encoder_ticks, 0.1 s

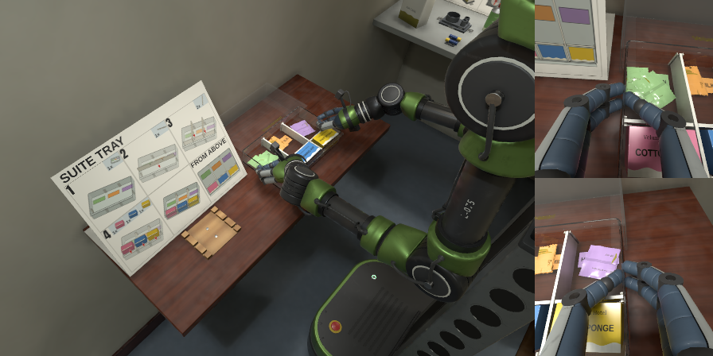R joints -4 -16 97 57 -46 47, 517 -131 38, 76 0 -65, 0 -100 0, 0, tips 0 -7 144, 12 6 146, -12 7 146. L joints -3 -16 97 57 -48 46, 519 137 37, 76 0 -65, 0 -100 0, 0, tips 0 7 144, 12 -7 146, -12 -7 146. Torso joints 751. Base. Camera 56 664 895, 40 -47 -79, -74 -67 2
2003,1869,3154,2691,1521,2583,0,0,-7,144,12,6,146,-12,7,146,2017,1871,3151,2693,1508,2575,0,0,7,144,12,-7,146,-12,-7,146,751,0,0,2048

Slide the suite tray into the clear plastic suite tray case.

2003,1868,3155,2692,1520,2584,0,0,17,129,12,-15,134,-12,-15,134,2017,1871,3153,2694,1505,2575,0,0,-18,128,12,15,135,-12,15,134,751,0,0,2048
